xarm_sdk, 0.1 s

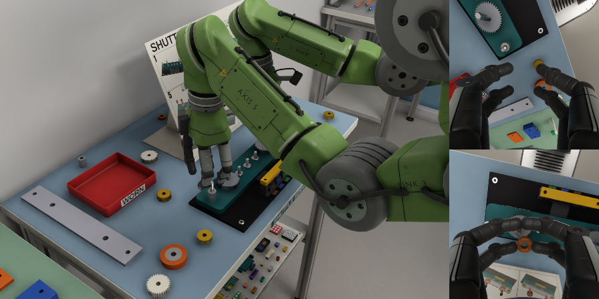R 418 -119 978, -22 -6 -97, -23 97 0, 0, tips 18 -9 130, 18 4 130, -18 17 130, -18 -17 130. L 410 139 1014, 0 0 -100, -87 50 0, 30, tips 18 23 146, 18 -23 147, -18 -23 146, -18 22 146. Base. Camera 35 637 1530, 45 -67 -59, -82 -57 2
right.set_servo_cartesian([417.9, -118.8, 978.3, -179.8, -13.4, -167.0])
right.set_gripper_position(0)
right.move_thumb(18.1, -9.1, 130.2)
right.move_index(18.4, 3.8, 130.2)
right.move_middle(-18.4, 17.0, 130.2)
right.move_ring(-18.4, -17.2, 130.3)
left.set_servo_cartesian([409.9, 139.4, 1014.2, -179.9, 0.3, -120.1])
left.set_gripper_position(202)
left.move_thumb(18.4, 23.4, 146.3)
left.move_index(18.4, -22.6, 146.8)
left.move_middle(-18.4, -22.9, 146.4)
left.move_ring(-18.4, 22.4, 146.1)
base.move(0.0, 0.0, 0.0)

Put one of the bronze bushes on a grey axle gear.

right.set_servo_cartesian([408.1, -130.1, 975.8, -179.4, -14.4, -165.1])
right.set_gripper_position(4)
right.move_thumb(18.1, -7.8, 129.5)
right.move_index(18.4, 2.0, 128.9)
right.move_middle(-18.4, 15.1, 129.5)
right.move_ring(-18.4, -15.3, 129.6)
left.set_servo_cartesian([410.5, 139.6, 1013.8, -179.9, 0.3, -120.1])
left.set_gripper_position(204)
left.move_thumb(18.4, 23.2, 146.3)
left.move_index(18.4, -22.7, 146.8)
left.move_middle(-18.4, -22.4, 146.4)
left.move_ring(-18.4, 22.1, 146.1)
base.move(0.1, 0.1, 0.0)
